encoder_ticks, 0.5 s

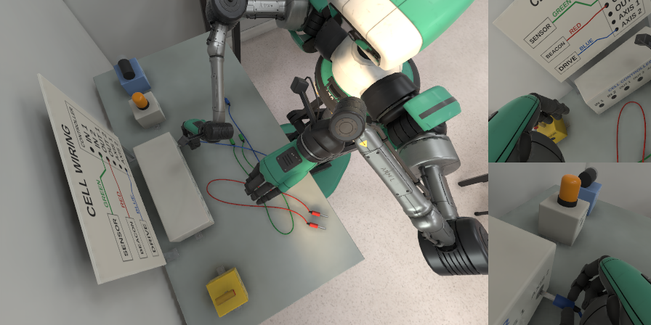R joints 122 19 -125 92 -106 89 -12, 602 -140 33, 40 3 -92, 5 -100 -1, 2, tips 19 35 106, 19 58 107, 7 44 66, -10 42 58, -21 41 53. L joints 125 56 -73 121 85 -98 63, 462 156 296, 0 0 -100, -100 0 0, 96, tips 15 12 123, 21 -106 124, 4 -106 125, -13 -107 122, -28 -104 102. Torso joints 166. Base. Camera 583 254 814, -15 -28 -95, -88 47 0
3435,2262,629,3099,846,3057,1909,2,19,35,106,19,58,107,7,44,66,-10,42,58,-21,41,53,3471,2686,1215,3422,3016,934,2767,96,15,12,123,21,-106,124,4,-106,125,-13,-107,122,-28,-104,102,166,0,0,2048

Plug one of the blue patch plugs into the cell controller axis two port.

3425,2251,630,3065,846,3050,1890,0,20,48,100,20,46,100,7,45,64,-10,43,56,-21,42,51,3470,2685,1214,3419,3014,935,2765,96,15,12,123,21,-106,124,4,-106,125,-13,-107,122,-28,-104,102,166,0,0,2048
